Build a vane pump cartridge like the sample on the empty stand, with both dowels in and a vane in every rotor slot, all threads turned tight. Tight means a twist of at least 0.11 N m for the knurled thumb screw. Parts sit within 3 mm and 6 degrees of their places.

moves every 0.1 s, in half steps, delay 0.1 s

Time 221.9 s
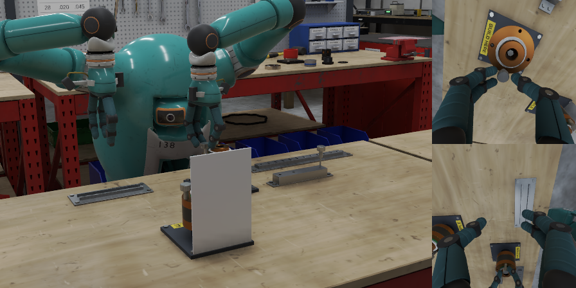C515 R441572554500600500455500589061t500460646i512538647m488538647e371526577 L493583579500600500584500446023t500521645i512481646m488481647e546509630

L500500502500388500500t500496500i500504500m500504500
L500500502500386500500m500505500
L500498502500394500500t500495500i500504500m500505500
L500500502500434500500t500496500i500504500m500504500
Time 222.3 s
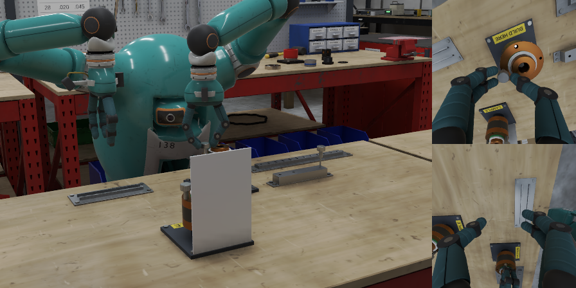C515 R441572554500600500455500589061t500460646i512538647m488538647e371527577 L493583580500600500597500526016t500518645i512484646m488484647e541503633

L500500500500474502500t500497499i500502499m500503499
Lt500493497i500504498m500506497
Lt500489495i500507497m500509496
L500500500500510500500
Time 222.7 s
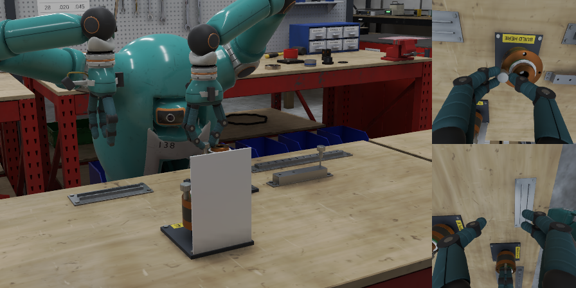C515 R441572554500600500455500589061t500460646i512538647m488538647e371527577 L494583580500600500589500545013t500516645i512486646m488486646e541502633

L500498500500548500500i500507498m500509497
L500498500500590500500t500490496
L500498498500610500500
L500500498500612500500e514524490
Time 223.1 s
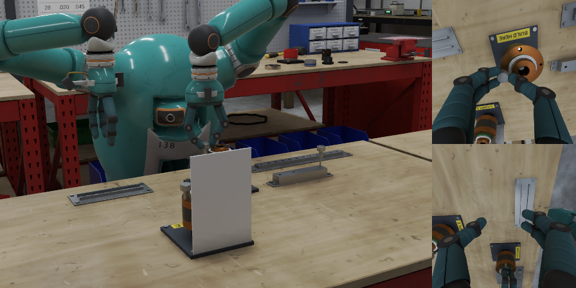C515 R441572554500600500455500589061t500460646i512538647m488538647e371527577 L494583580499600500600501502012t500515645i512487646m488486646e545506631

L498500500500614500500
L498500500500616500500
L498500500500614500500
L498500500500612500500
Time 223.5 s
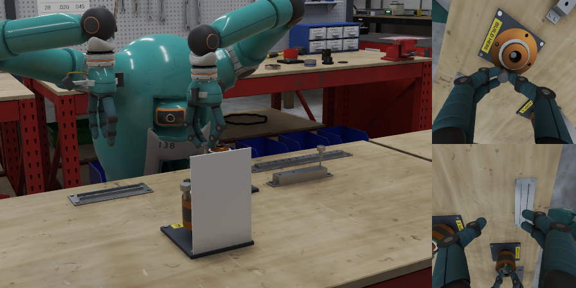C515 R441572554500600500455500589061t500460646i512538647m488538647e371527577 L494584579500600500568501426011t500515645i512487646m488486646e548512629

L498500500500614500500
L498500500500616500500
L498500502500614500500e508520494
L498500502500614500500
